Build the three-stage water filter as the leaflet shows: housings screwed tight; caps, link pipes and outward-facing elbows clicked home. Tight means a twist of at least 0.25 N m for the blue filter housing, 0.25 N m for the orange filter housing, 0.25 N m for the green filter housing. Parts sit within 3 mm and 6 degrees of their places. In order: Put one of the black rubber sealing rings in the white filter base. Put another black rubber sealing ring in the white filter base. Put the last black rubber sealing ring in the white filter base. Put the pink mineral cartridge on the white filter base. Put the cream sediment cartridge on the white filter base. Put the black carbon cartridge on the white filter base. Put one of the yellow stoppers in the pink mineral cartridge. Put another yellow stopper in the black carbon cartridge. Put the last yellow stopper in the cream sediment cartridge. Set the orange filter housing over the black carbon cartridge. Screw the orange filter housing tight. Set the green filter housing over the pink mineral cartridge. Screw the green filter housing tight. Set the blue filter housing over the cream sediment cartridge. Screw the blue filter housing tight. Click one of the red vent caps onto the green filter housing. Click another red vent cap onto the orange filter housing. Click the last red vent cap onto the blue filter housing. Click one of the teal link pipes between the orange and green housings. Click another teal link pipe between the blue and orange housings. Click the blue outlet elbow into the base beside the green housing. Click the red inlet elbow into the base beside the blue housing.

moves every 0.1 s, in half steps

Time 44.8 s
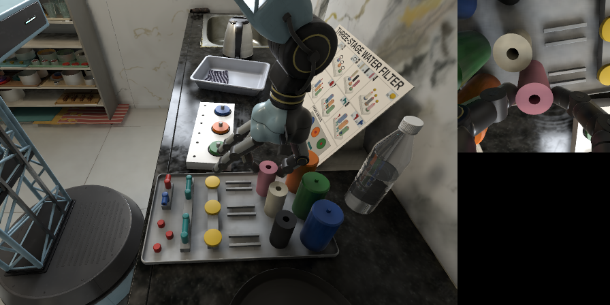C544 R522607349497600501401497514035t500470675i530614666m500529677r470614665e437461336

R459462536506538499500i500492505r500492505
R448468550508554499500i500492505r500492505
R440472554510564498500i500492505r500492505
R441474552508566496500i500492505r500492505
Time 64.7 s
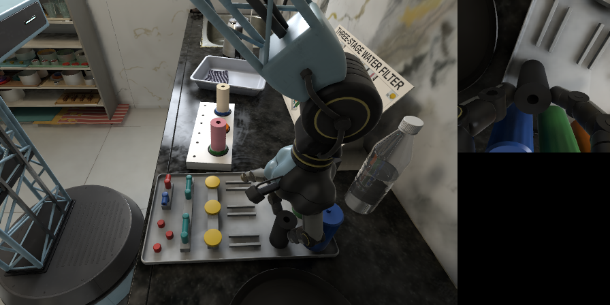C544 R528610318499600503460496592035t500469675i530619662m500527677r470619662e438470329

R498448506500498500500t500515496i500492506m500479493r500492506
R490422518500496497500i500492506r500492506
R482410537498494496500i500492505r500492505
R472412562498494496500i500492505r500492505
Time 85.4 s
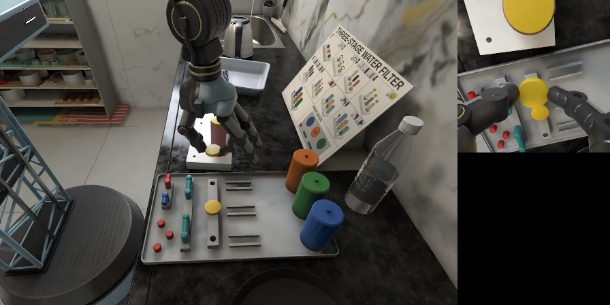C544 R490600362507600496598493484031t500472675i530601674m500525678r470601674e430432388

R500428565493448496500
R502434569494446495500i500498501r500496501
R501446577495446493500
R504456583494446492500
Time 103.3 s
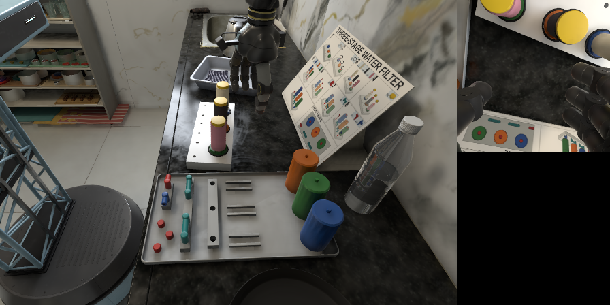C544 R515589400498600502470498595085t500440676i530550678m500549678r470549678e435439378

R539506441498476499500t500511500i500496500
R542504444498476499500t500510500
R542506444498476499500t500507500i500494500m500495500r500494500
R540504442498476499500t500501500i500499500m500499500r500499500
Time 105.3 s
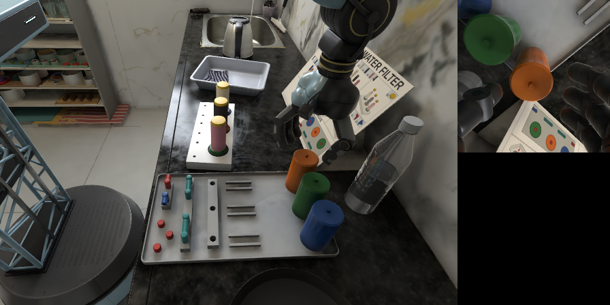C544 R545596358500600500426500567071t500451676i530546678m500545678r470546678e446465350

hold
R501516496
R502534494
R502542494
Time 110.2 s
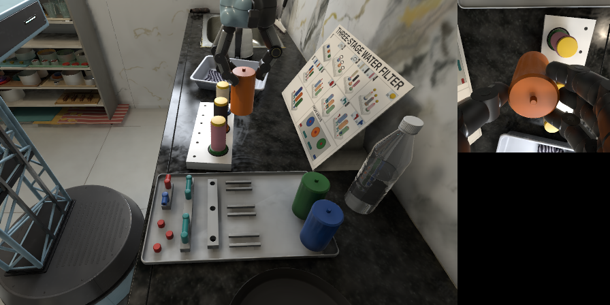C544 R505569394501600500400501497055t500460676i530522678m500538678r470524678e421430357

R431460568500468503500
R439474558500474503500
R452492546502482501500
R469514529502488501500
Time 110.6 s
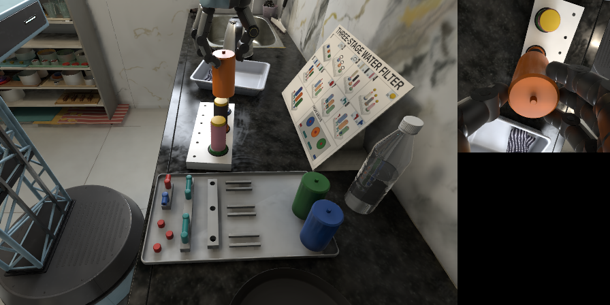C544 R494565405501600500402501481055t500460676i530522678m500538678r470524678e414423361

R483526517502492501500
R495522506
R499508502
hold
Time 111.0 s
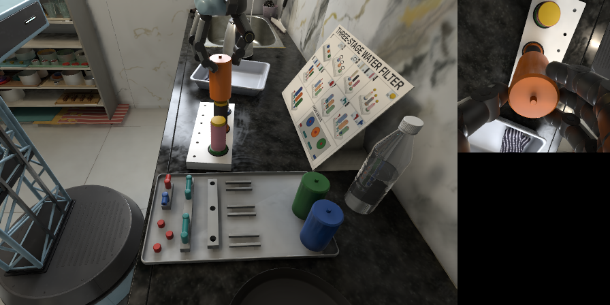C544 R492568407500600500402500478055t500460676i530522678m500538678r470524678e416424361

hold
hold
R503514500
R504528498
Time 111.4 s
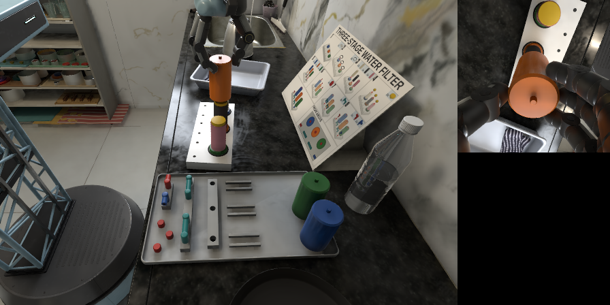C544 R493569407500600500402500478055t500460676i530522678m500538678r470524678e416424361

R504538498500500503500
R503540500
R500552500500500500500
R500564500
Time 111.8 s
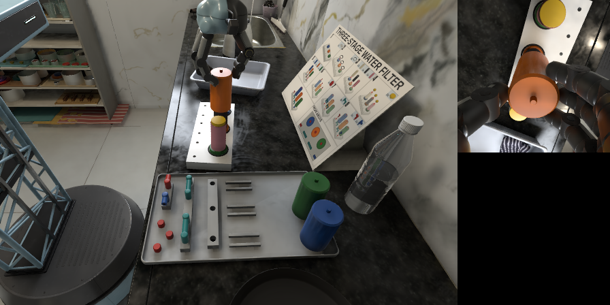C544 R493579406499600500402499478055t500460676i530522678m500538678r470524678e422429361

R500570500
R500564500
R497550500
R497536500
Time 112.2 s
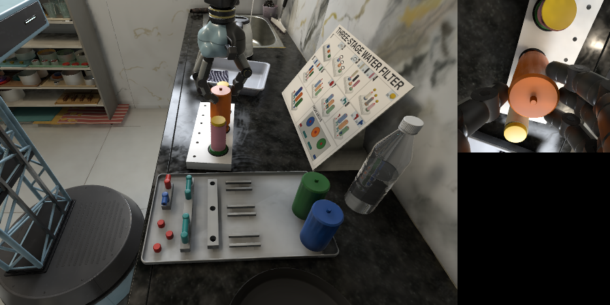C544 R493591407499600501402499478055t500460676i530522678m500538678r470524678e429436361

R500526500
R501522498
R500514500
hold
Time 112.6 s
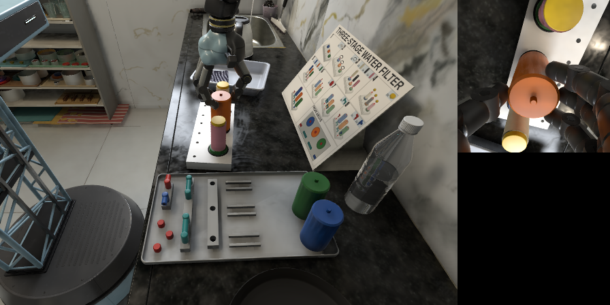C544 R493595407499600500402499478055t500460676i530521678m500538678r470524678e431438362

hold
R500502500500516500500
R500502500500534500500
R499500502500556500500e497486539
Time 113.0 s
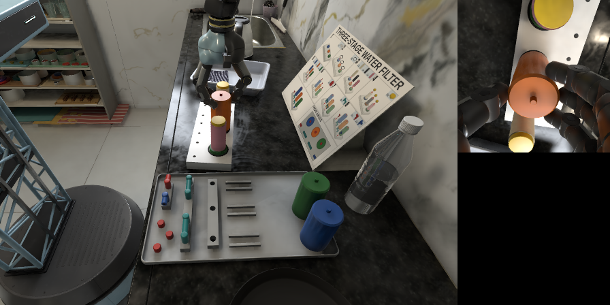C544 R493595407499600501401500489055t500460676i530521678m500538678r470524678e431437364

R499502502500576500500
R500502500500594500500
R502500501500606500500
R502502501500614500500
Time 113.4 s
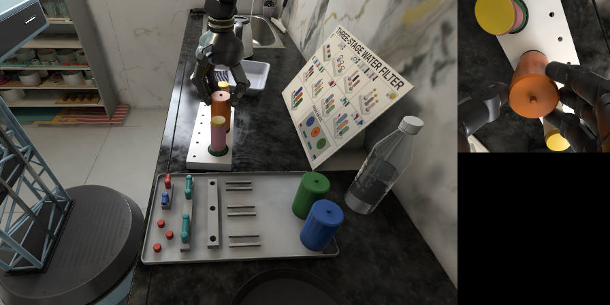C544 R493595407500600501417499556055t500460675i530521678m500538678r470524678e430434374

R502500501500616500500
R502500501500616500500
R503500503500616500500
R503500503500618500500
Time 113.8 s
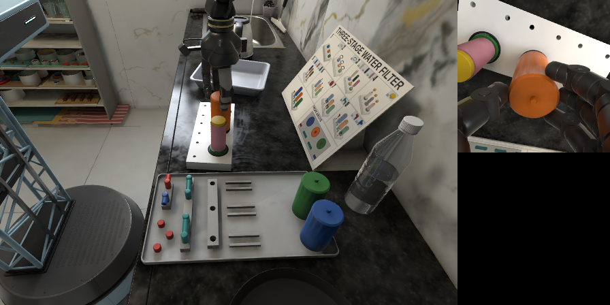C544 R493595407500600501485499599055t500460675i530521678m500538678r470524678e429431385

R504500501500618500500
R504500501500616500500
R504500501500616500500
R506500499498616499500e494500570
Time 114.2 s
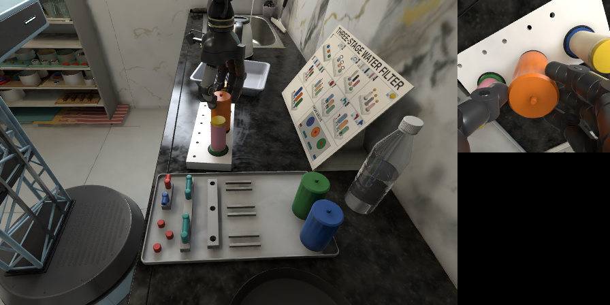C544 R493595407500600501553500584055t500460675i530521678m500538678r470524678e428430397

R504500498498618499500
R504500498501618498500
R504500498501618498500i500497499r500495498
R504500498500616500500
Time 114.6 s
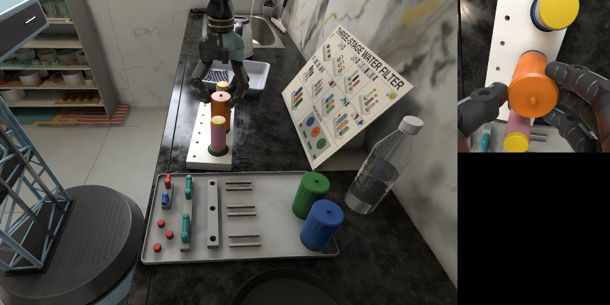C544 R493596407500600500600500508055t500459675i530521678m500538678r470523678e427431410

R504500498500616500500
R503500497500616500500
R503500497500616500500e492516569
R501500498498616499500
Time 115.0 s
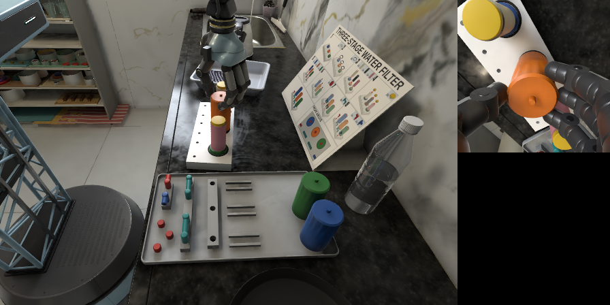C544 R493596407499600500581501441055t500459675i530520678m500537678r470523678e426433422

R501500498498614499500
R501500498500612500500
R501500498500610500500
R501500498500610500500
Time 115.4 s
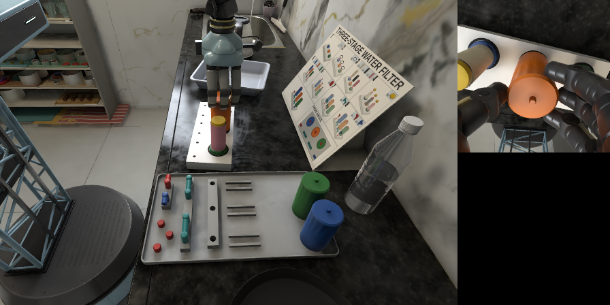C544 R493596406499600500505500400055t500459675i530521678m500538678r470523678e425437434

R500498500500608500500
R500498500500606500500
R500500500500604500500e493532559
R502500501500602500500
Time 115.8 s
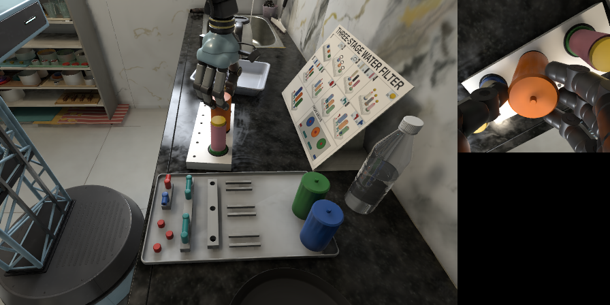C544 R493596406499600500436500423055t500460675i530521678m500538678r470524678e424443445

R502500501500600500500
R502498501500600500500
R500498500500594500500
R502500501500582500500
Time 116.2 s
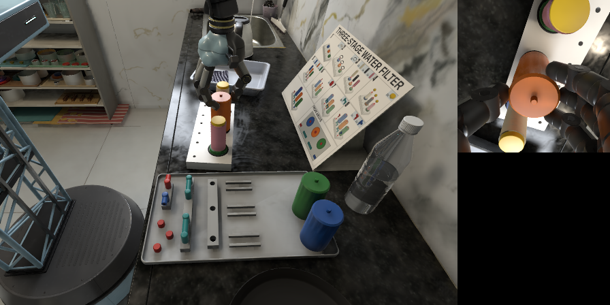C544 R493596406499600500402500480055t500460675i530522678m500539678r470524678e422449454

R502500501500560500500e496522530
R500498503500540500500
R500498503500520500500
hold
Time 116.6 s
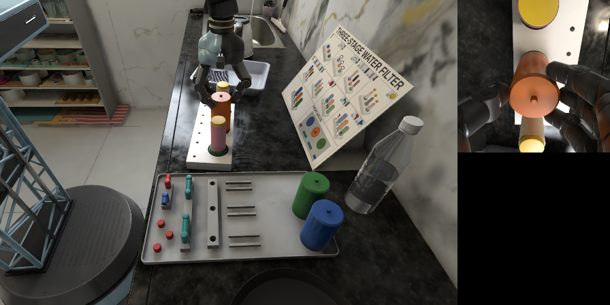C544 R493596406499600500400499506055t500460675i530522678m500539678r470524678e422452459

hold
R502496501t500507499m500495499
R502494501501496498500t500503500i500499500m500498500r500498500
R502494501501494498500t500499500i500501500m500501500r500501500
R502494501502492501500
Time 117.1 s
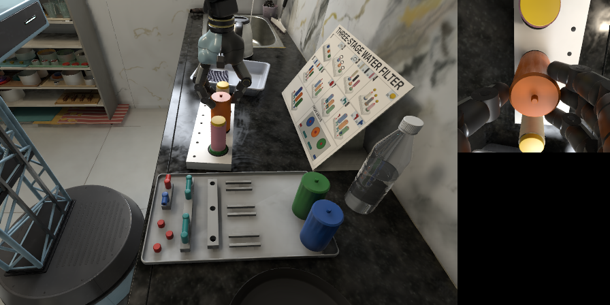C544 R493596406500600500400500504058t500460676i530524679m500541678r470526678e422452458

R499496502502490501500t500499500
R499498502500482500500t500499500i500500499m500501500r500501500
R500498500500458500500t500497500i500501499m500502500r500503500
R500500500499430502500t500493500i500507499m500506500r500509500e505482475
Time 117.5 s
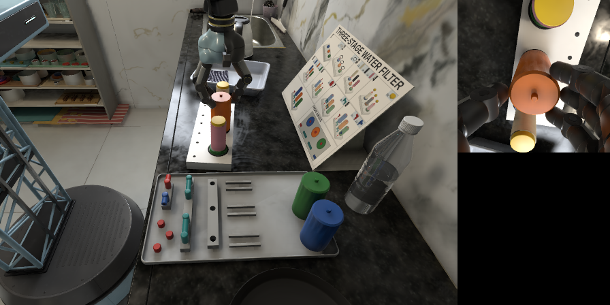C544 R493595407500600500401500484061t500458676i530527678m500542678r470528678e422450456

R501500498499410502500t500491500i500514499m500508500r500515500
R500500500500400500500t500493500i500517500m500506500r500515500
R500500497500398500500t500497500m500502500
R500500497500398500500t500500501m500499500
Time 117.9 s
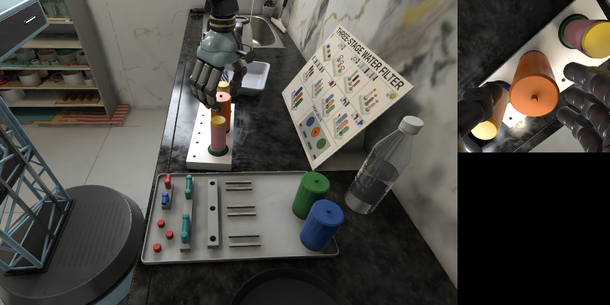C544 R493595406499600500435499424074t500451676i530543678m500548678r470543678e423444448

R500500500500398500500t500502500m500498500e506474455
R500498500500396500500m500497500
R500498500500396500500t500502500m500497500
R501500498500394500500
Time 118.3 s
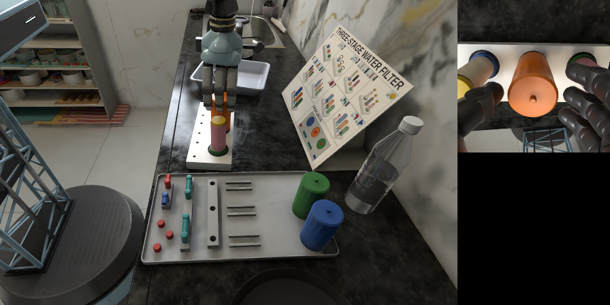C544 R493595406499600500493499400070t500452676i530544678m500546678r470544678e424439438

R500500500500394500500
R500500500500392500500
R500498500500392500500
R500498500500390500500
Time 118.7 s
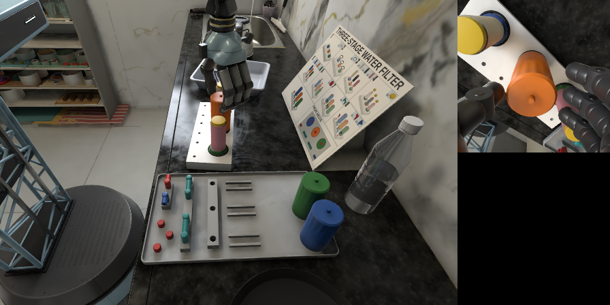C544 R494595407500600499563500422068t500453676i530544678m500545678r470544678e425434426

R500500500500390500500
R499500502500388500500
R500500500500386500500
R499500502500384500500e505492447
